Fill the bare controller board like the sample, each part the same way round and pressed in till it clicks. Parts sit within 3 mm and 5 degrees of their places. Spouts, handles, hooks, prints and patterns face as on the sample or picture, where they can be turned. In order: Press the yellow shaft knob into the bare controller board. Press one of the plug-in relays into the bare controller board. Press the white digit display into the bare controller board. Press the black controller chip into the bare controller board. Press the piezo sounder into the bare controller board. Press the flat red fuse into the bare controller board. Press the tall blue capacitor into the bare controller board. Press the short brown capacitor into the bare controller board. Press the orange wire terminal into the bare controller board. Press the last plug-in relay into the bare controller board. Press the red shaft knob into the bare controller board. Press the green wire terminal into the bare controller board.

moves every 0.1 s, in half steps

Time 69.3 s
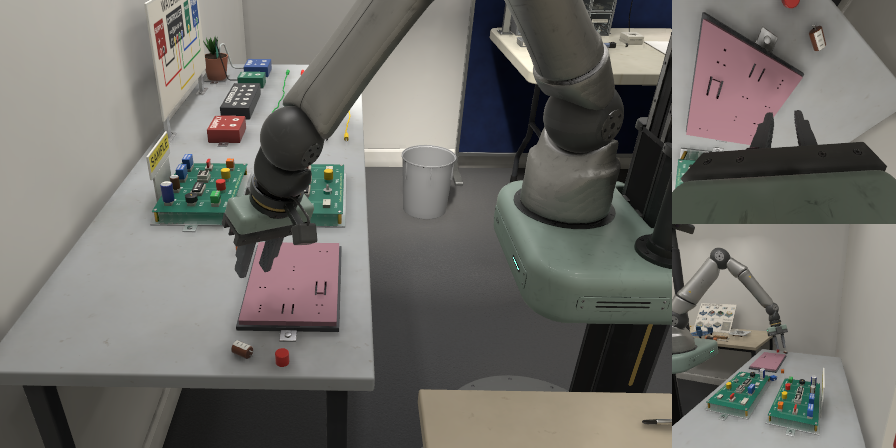C530 R469627419467593519423486438029e547509437

R495524411538458530500
R495526411541462526500
R495526415540466524500
R496526434534474520500
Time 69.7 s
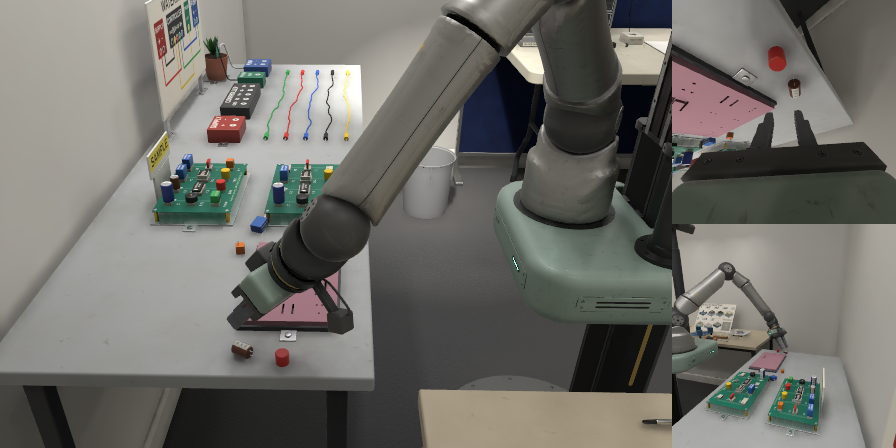C530 R468632401444576532445495416029e556520411

R499520455525482513500
R500512478514490507500
hold
hold
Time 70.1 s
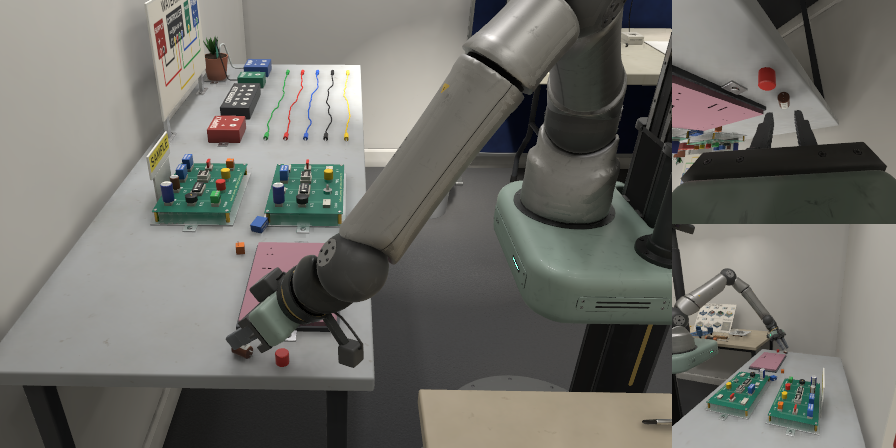C530 R468634397438570535451500413029e559526402

hold
R500500500484514498500
R500498500468528496500
R500494500456542493500
